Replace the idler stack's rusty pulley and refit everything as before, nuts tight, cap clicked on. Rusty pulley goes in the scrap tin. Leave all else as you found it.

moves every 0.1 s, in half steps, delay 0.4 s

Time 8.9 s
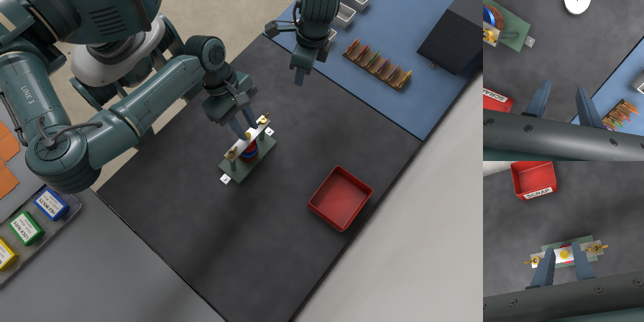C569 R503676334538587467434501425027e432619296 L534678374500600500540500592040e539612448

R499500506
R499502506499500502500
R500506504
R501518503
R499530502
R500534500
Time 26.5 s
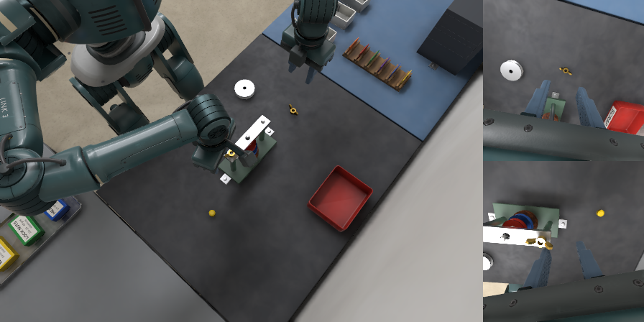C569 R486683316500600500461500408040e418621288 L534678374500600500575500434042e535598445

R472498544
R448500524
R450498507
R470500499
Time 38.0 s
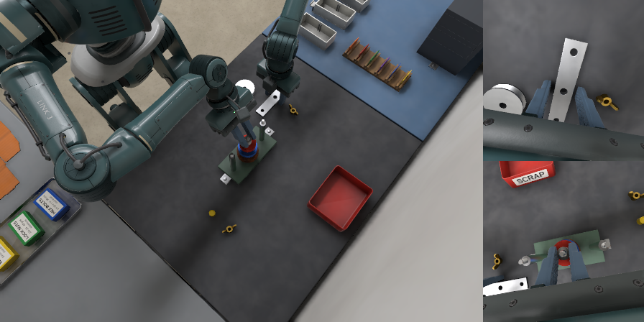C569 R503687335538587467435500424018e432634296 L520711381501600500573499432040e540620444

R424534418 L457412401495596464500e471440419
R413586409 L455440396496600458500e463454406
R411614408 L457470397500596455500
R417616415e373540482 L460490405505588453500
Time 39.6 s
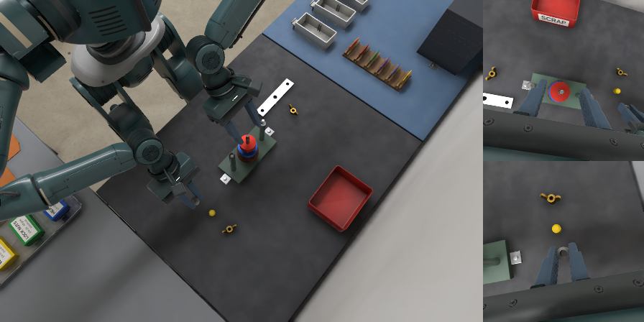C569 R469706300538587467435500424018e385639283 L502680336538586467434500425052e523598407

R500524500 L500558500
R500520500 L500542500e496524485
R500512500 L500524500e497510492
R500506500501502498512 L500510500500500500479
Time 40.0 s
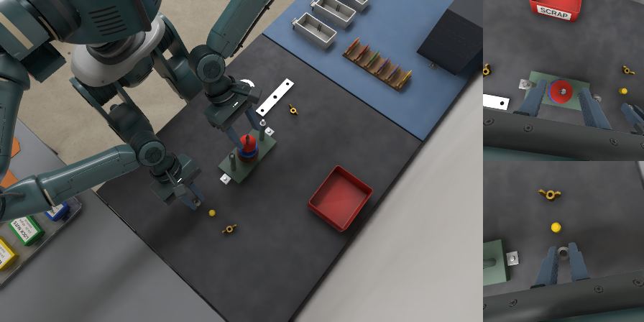C569 R470711300537587467435500424018e386642284 L502690336538587467434500425052e523605404

hold
R500500500500500500500
hold
R500496500 L500496500
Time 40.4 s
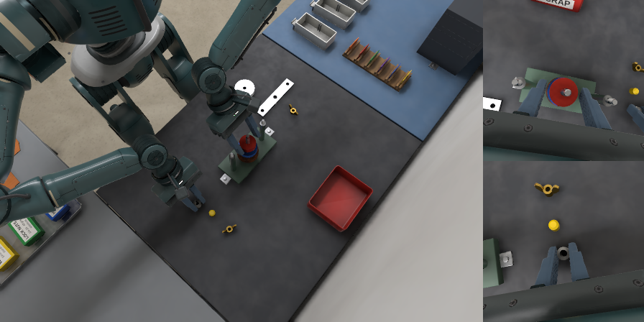C569 R470714300538587467434500424020e386643284 L502696336538587467434500425047e523608402

R500478500 L500478500
R500454500 L500452500
R505422507e501464494 L501422503
R514396516e512454493 L506404505
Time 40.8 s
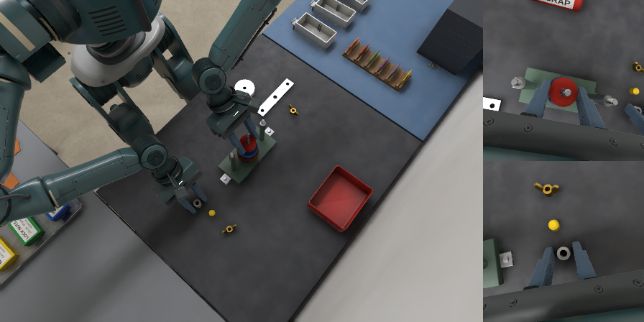C569 R470714300538587467434500424030e386643284 L502696336538587467434500425041e523608402

R535386537e547454494 L530412517
R557394561499500502503e588456498 L557442530
R577420580 L585504544
R588448589 L607564554e545534571
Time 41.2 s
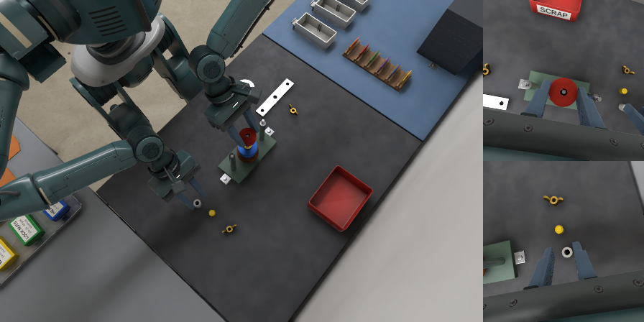C569 R471698302538586467434500425030e386636283 L502681336538586467434500425041e523599407

R589476592 L615606561e548558570
R585492586 L615618561e550590576
R570500572 L605612558e542600574
R550500553 L589592550e526586561
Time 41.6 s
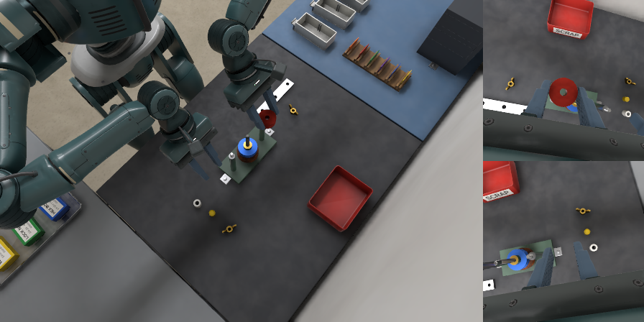C569 R486680318537587467434500425033e410630285 L519680345537587467434500425041e531599422

R526500528 L560556532e512552539
R509500509 L531526515
L511506505
hold
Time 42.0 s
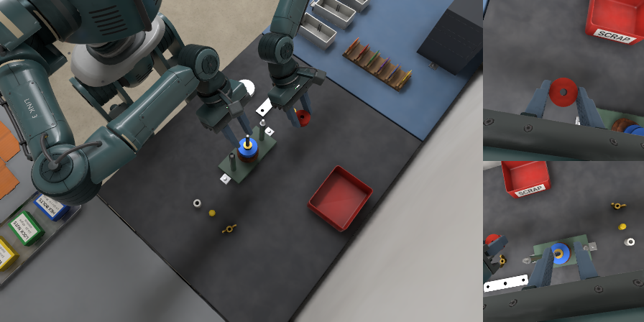C569 R502679334537587467434500425033e431629295 L541704357537587467434500425041e539618437

hold
L500500500
hold
hold
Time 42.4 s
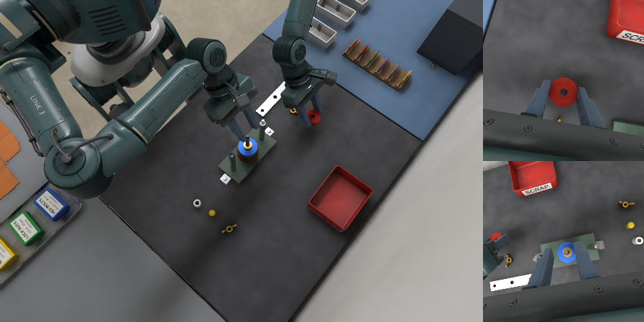C569 R503679335538587467434500425033e433629296 L545707360537587467434500425041e540620440

L498500499
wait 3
R500512500 L499504497
R500526500 L499510497
R500542500 L500516500
R500554500 L502520501
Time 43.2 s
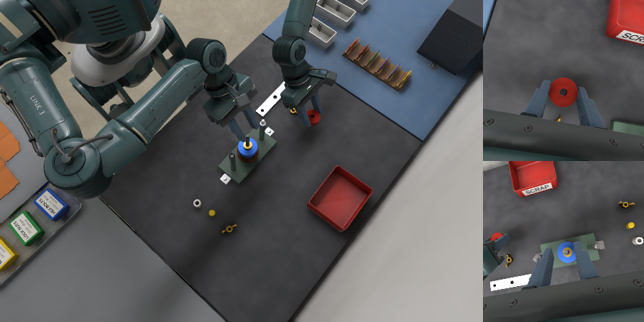C569 R503679335538587467434500425033e433629296 L545707360537587467434500425041e540620440

R499560502 L500522500
R500558500 L500522500
R500546500 L500518500
R500532500 L500512500
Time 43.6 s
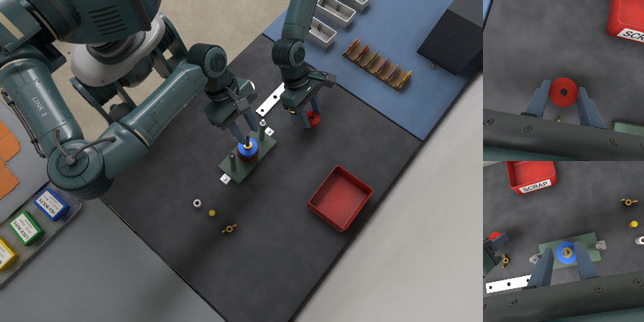C569 R503687335538587467434500425033e433634296 L545710359537587467434500425041e540623439

R500518500 L500506500
R500508500500500500478 L500504500500498500512
hold
L500502500500500500500
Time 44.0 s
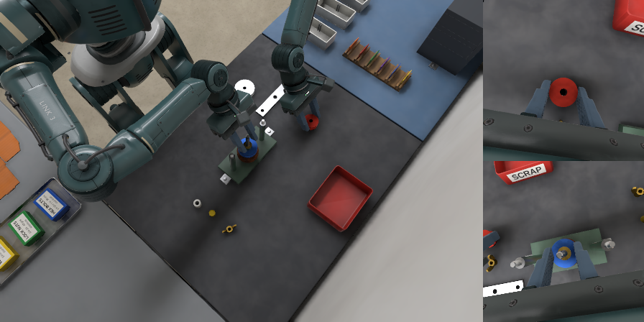C569 R503697335538587467434500425033e433639297 L545714359537587467434500425041e540625438

hold
R500496500 L500496500
R500478500 L500478500
R500452500 L500452500e499468511
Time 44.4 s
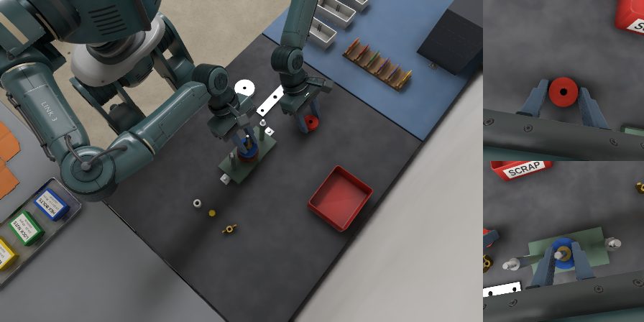C569 R503698335538587467434500425021e432640297 L545715359538587467435500424053e540626438

R499424502e501458494 L499422502e498444519
R496406500e499446493 L496398500
R481408489e485446486 L478384487
R459434475 L454392475502500501504
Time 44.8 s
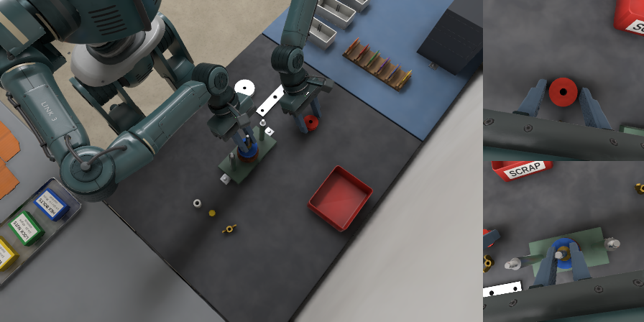C569 R503694335538587467434500425021e433638297 L545710359538587467434500425053e540622439

R432490458 L425420461
R410544443 L401448447500500500508e481464429
R396588434 L388476438e474476403
R388608432 L382494436e468488393
